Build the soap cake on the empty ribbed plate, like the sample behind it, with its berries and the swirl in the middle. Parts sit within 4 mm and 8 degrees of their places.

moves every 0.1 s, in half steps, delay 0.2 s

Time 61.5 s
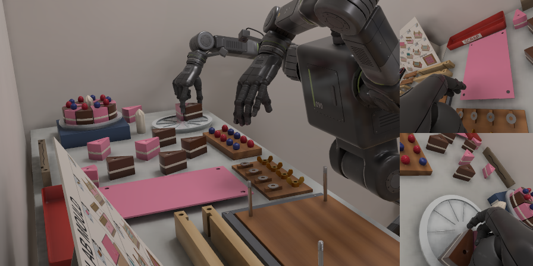C516 R488610702501600501440501420053t515501624i515593625m506544571r490541561l478539557e571578747 L528585566500600500567500574096t515512623i521394624m504394625r487393622l472396602e569522510

R499496498m500500501r500500502
R494486499501500502500l501500501
R485474504502502503500
R456464515505508506500r500501501
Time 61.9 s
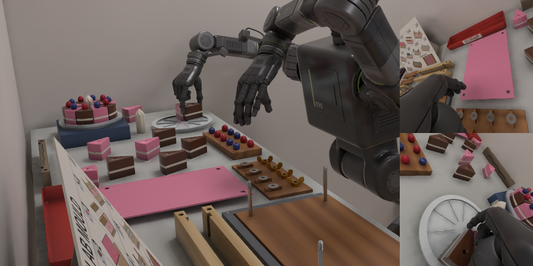C516 R488610702501600501440501420053t515501624i515593625m506544574r490540565l478539559e571578747 L528585566500600500567500574096t515512623i521394624m504394625r487393622l472396602e569522510

R423462527507514510500t500498500i500502500
R393472537511518512500t500496500i500504500
R373486544512520513500
R366496544514522515500
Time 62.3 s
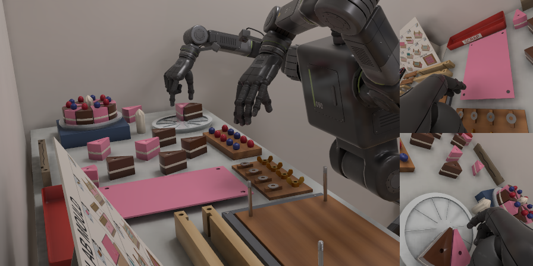C516 R478604706496600504435501424055t515500624i515595625m506544574r490540566l479539560e565576746 L528585566500600500567500574096t515512623i521394624m504394625r487393622l472396602e569522510

R365498546515522516500
R372498542516522515500
R387498539515520514500
R421498528510514510500
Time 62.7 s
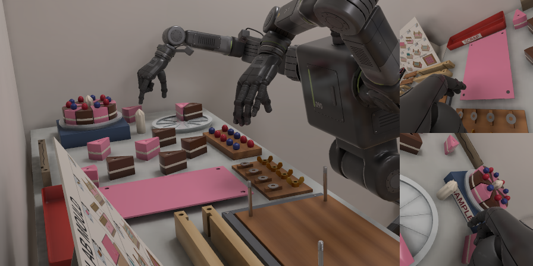C516 R452603715489598514425501434059t515497624i515597625m506544574r490540566l479539560e549573743 L528585566500600500567500574096t515512623i521394624m504394625r487393622l472396602e569522510

R453496517508508507500
R483496508
R496496501
hold
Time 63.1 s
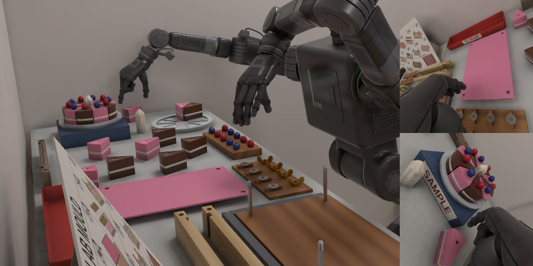C516 R437603720486597521420501440059t515497624i515597625m506544574r490540566l479539560e537572738 L528585566500600500567500574096t515512623i521394624m504394625r487393622l472396602e569522510

R502498499
hold
R502504499
R502516499
R503528500t500502500i500498500
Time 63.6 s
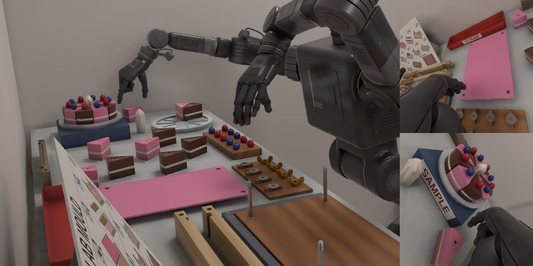C516 R437603720485597521420501440059t515497624i515597625m506544574r490540566l479539560e537572737 L528585566500600500567500574096t515512623i521394624m504394625r487393622l472396602e569522510

R503536500t500507501i500493501m500500499r500500499l500500499
R502534499t500503500i500498500m500499500r500499500l500499500
R502528499t500504500i500497500m500500499r500499500
R502518499t500499500i500501500m500500501r500500501l500500501
